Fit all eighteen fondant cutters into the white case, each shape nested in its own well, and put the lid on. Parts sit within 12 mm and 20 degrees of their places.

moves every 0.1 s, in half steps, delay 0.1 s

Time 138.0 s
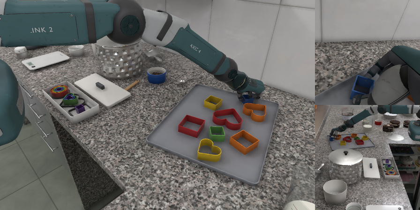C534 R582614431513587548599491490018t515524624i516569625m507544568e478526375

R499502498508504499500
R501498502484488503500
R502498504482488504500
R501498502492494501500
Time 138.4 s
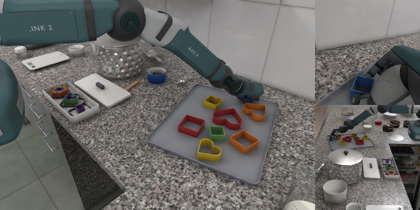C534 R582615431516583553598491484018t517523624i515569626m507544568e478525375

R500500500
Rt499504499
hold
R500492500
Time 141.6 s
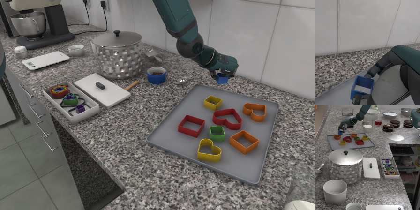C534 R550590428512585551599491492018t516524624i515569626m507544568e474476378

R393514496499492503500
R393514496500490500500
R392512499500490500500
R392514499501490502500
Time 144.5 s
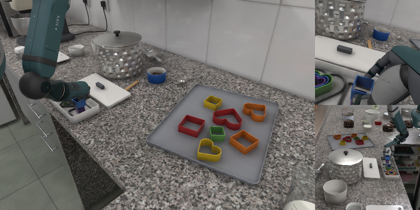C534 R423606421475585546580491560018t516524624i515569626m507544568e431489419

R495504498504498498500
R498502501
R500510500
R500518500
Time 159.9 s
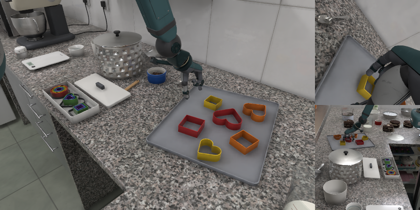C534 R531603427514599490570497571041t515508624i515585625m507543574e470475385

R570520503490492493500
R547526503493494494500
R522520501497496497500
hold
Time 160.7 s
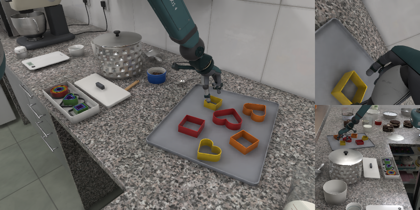C534 R547608428519597483565500576041t515508624i515585625m507543574e473488383

R499528498t500505500i500496500m500500498
R500522500t500503500i500497500m499500500
R500514500t500504500i500496500m500500499
R500504500t500499500i500499500m500500501
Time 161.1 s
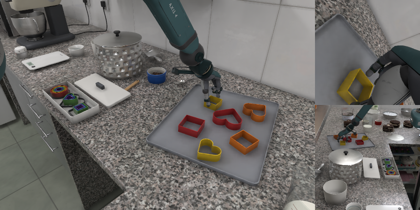C534 R547613428519597483565500576037t515511624i515583625m506543573e474493383

Rt501500500i500501500
Rt500504500i500495500
R500500500
Rt500505500
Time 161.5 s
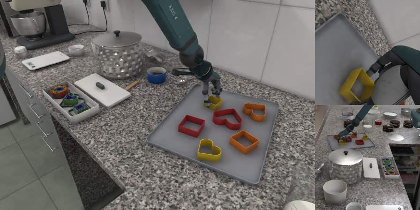C534 R547613428519597483565500576035t515512624i515581625m506543574e474493383

Rt500499500
Rt500503500i500496500m500500499
Rm500500497
Rt501505500i501496500
Ri501496500m500500497
Rm500500497
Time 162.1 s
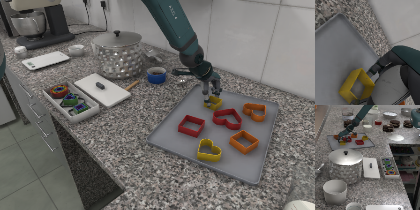C534 R547613428519597483565500576030t515515624i515577626m506543572e474493383

Ri500495499
Rt500505499m500500498
R500500500503502501500
R504502498510518508500
R505502498519534518500
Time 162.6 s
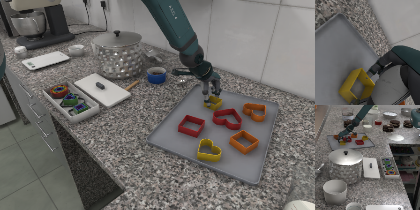C534 R547613428519597484566500575030t515515624i515576625m506543569e474493383

R505502496523544522500
R504502494527546521500
R504502494527546516500
R501502493529546515500
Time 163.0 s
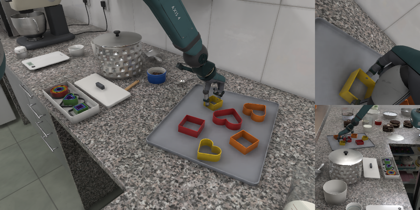C534 R548614427502600497584500554030t514515624i515576625m506543568e475494382

R501502493530544513500
R501502493531544510500
R500502491534544507500
R500504491535542504500
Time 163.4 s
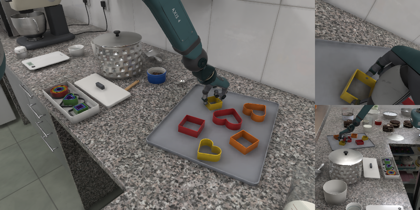C534 R548614427495598520597500523030t514515624i515576625m506543568e475494380

R499504492538540502500
R497504493533534500500
R499502498509508500500
R502494504485486500500
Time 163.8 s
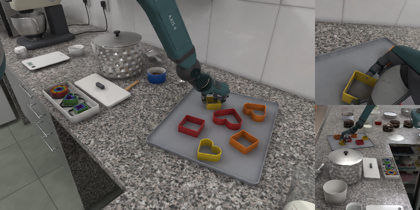C534 R548614426502589545600500495030t515515624i515576625m506543568e476494379

R502470504483484501500
R498446501491492500500
R482442499497496499500
R462454500500496500500
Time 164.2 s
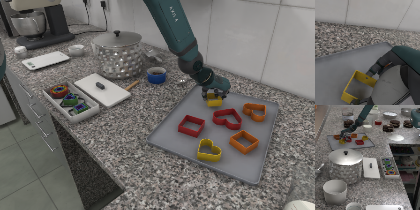C534 R548608426499593538600500502030t515515624i515576625m506543568e475488379

R438472500500496500500
R420484499500494500500
R404492497500492500500
R395496497499490503500
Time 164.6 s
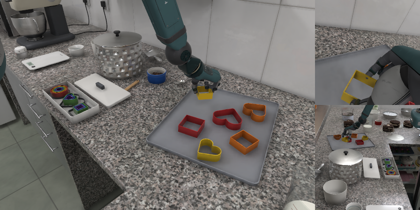C534 R536601426499593538600499506030t515515624i515576625m506543568e472476381

R394500498499490503500
R392502499501490502500
R392500499500488500500
R392500499500486500500
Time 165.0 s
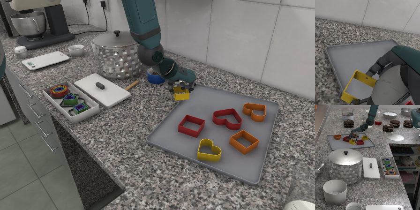C534 R514601425496593537599500512030t515515624i515576625m506543568e468469384

R392502499500486500500
R393502500501486502500
R393500500499486503500
R392500499501484502500
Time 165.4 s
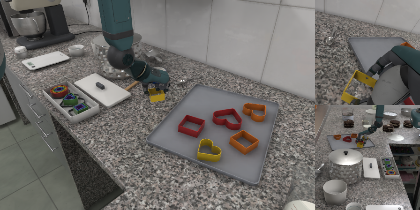C534 R491601424492593537598499522030t515515624i515576625m506543568e462466390

R392500499500482500500
R392502499500480500500
R393502500501480502500
R392502499501478502500
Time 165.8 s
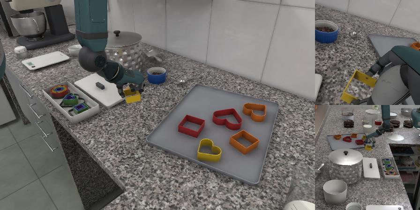C534 R469601423488593535594499534030t515515624i515576625m506543568e455466397

R392500499501476502500
R392500499501476502500
R394502500501474502500
R397504501500472500500
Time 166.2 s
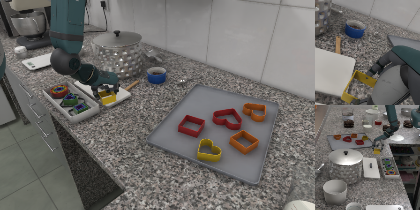C534 R446601422482593533587500549030t515515624i515576625m506543568e445468406

R410506499500474500500
R425512499501480502500
R445518501501484502500
R463522501500488500500
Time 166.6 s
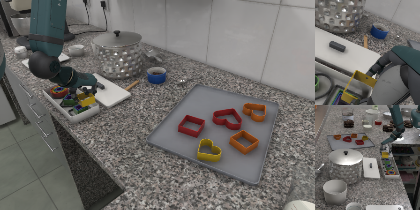C534 R428602421476593529577500564030t515515624i515576625m506543568e434473415

R480516500
R491506500
R498500501501500502500
hold
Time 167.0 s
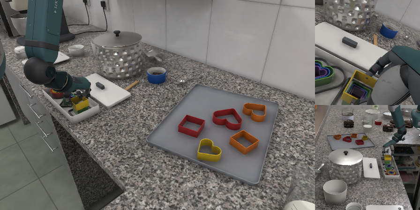C534 R423606421475593528573500568030t515515624i515576625m506543568e430477417

hold
R501502502499502503500
R503506501498506505500
R502512499
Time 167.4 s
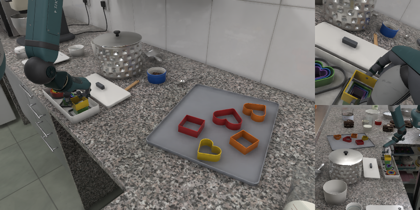C534 R423606422474592528574501567030t515515624i515576625m506543568e430477417

R502518499
R500524500
R500526500501502502500
R500526500
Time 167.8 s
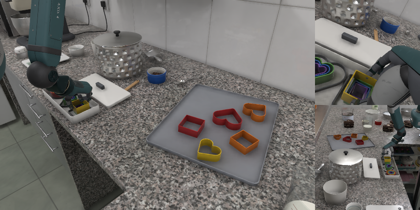C534 R423610422473592528575502566030t515515624i515576625m506543568e430480418

R500522500500500500500
R500514500
hold
hold
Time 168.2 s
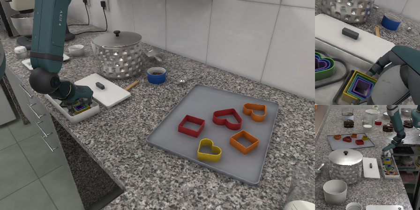C534 R423614422473592528575502566030t515515624i515576625m506543568e430485419

Rt500503500i501497500
Rt500501500i500499500
Rt500499500i500501500
Rt500497500i500503500
Rt500496500i500504500
hold
Rt500499500i500503500m500500502
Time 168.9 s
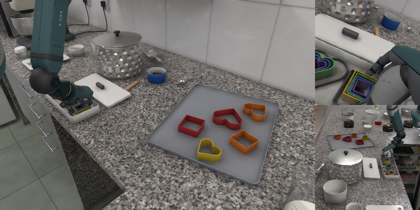C534 R423614422473592528575502566035t515511624i515580625m506543568e430485419

Rm500500504
R500496500t500499500i500503500m500500505
R500474500
R505450498
R526450490498504496500m500500501
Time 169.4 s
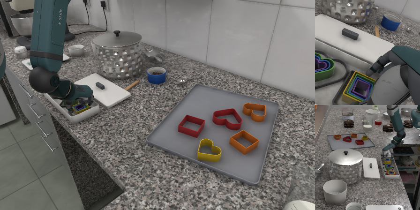C534 R423612422473592528575502566038t515510624i515583625m506543573e430483418

R551464481497508493500t500495500i500505500
R575478472493512490500t500494500i500506500
R591488468492514488500
R598494464492516486500
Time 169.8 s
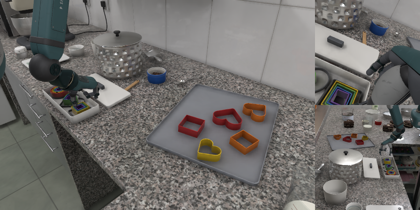C534 R433604418479594527579500561044t515506624i515588625m506543574e438473412

R600496463492516486500
R602498463491514489500
R602498463489514490500
R602498464489512490500
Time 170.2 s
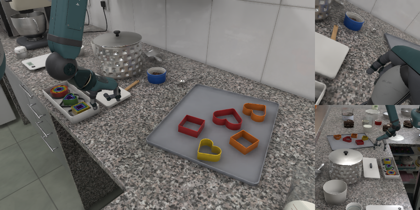C534 R453603411490597523585497552047t515504624i515589625m506543574e453469401

R602498463489510490500
R602500463487508491500
R603498462487506491500
R603498462487506491500
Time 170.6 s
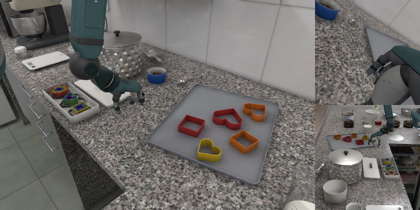C534 R475603404498599515589495546047t515504624i515589625m506543574e464466388

R603498462487504491500
R602500463488502492500
R602500463486502493500
R602500463486500493500
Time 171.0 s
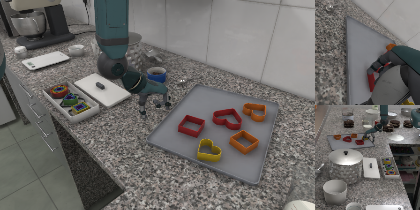C534 R496603396504600505590494544047t515504624i515589625m506543574e470464377

R602498464486498493500
R602498464486498493500
R600500463487498495500
R600502463487496495500
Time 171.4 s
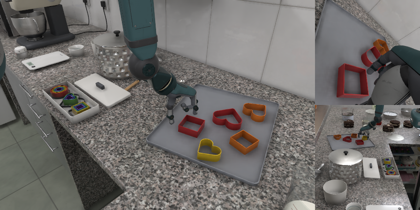C534 R518603388509600495589494545047t515504624i515589625m506543574e474465368

R600500463485494496500
R602500463485494496500
R598502464487494495500
R593506467487494495500
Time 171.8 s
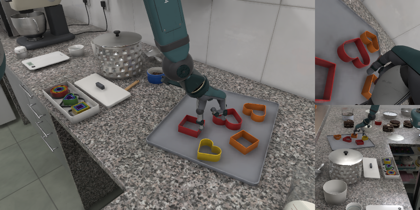C534 R539603381511598485587497549047t515504624i515589625m506543574e478470362

R583512471487492495500
R564520477489492496500
R544526485492494497500
R521518493
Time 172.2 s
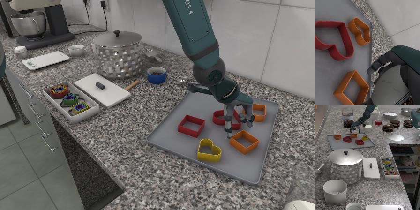C534 R557606374515596477584500554047t515504624i515589625m506543574e482479358

R505506498
hold
hold
R501510502
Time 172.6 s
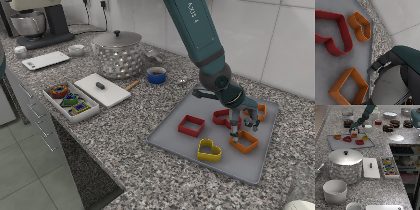C534 R559608373516596476584500555047t515504624i515589625m506543574e483482357

R501520502t500502500i500499500
R501526502t500506500i500495500m500500499
R500524500t500502500i500499500m500501500
R500514500t500505500i500495500m500500499
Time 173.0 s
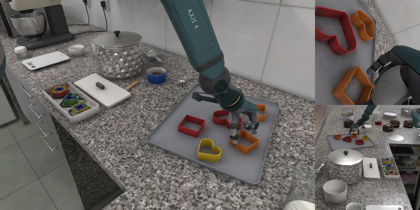C534 R560611374516596476584500555044t515506624i515588625m506543574e483486357

Rt500499500i501500500m500500501
Rt500499500i501500500
Rt500505500i500495500
R500500500t500505500
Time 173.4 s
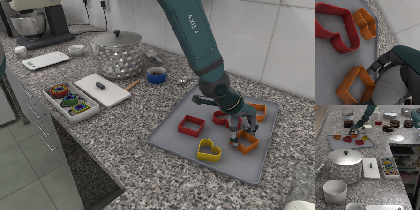C534 R560613374516596476584500555042t515508624i516586625m506543574e483487357

Rt500505500
Rt500501500i500499500
Rt500503500i500496500m500500498
Rm500500497
Rt500504500i500495500m500500497
Rm500500497
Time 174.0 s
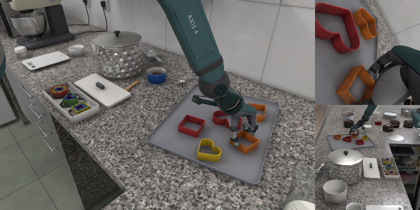C534 R560613374516596476584500555036t515511624i515581625m506544572e483487357

Rm500500497
R500500500503502501500
R502502499511516506500
R503502497521532512500
R504502494526540514500
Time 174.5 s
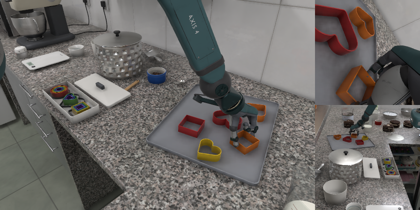C534 R560613374511597480588500548036t514511624i515581625m506544569e483487357

R504502494527542512500
R501502493527542507500
R501502493529542506500
R501502493528542505500
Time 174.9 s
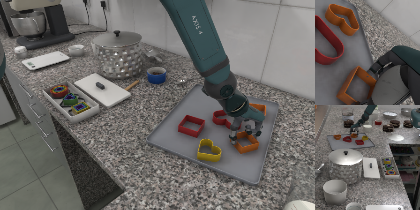C534 R560614373500600499598500520036t514511624i515581625m506544569e484488355

R499502494529540502500
R499502492530540499500
R499502492530540498500t502504500m500500499
R497502493531538495500
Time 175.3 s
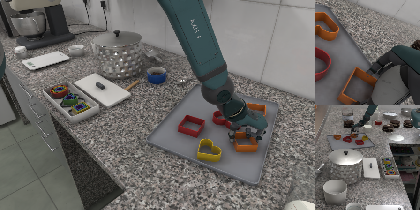C534 R560614373502598521599500490036t514511624i515581625m506544569e484488354

R497502493532538492500
R495504494533536490500
R496504495528530489500
R499502498507508497500
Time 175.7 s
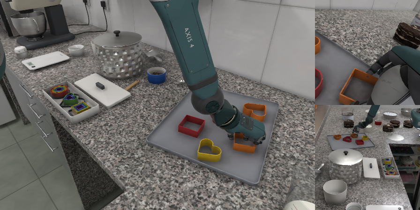C534 R560614372516590541593500464036t515511624i515581625m506544568e484489353

R503494503485484507500
R503470503484482507500
R499446503
R481442506498496501500
